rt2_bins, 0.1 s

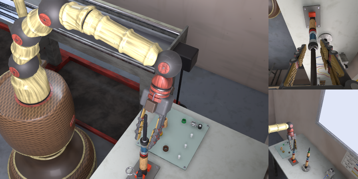R 627 -315 246, -15 -36 -92, 92 -38 0, 43. Camera 707 -914 1166, -13 65 -75, 98 20 0

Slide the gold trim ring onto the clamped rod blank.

0 127 128 129 128 128 169 173
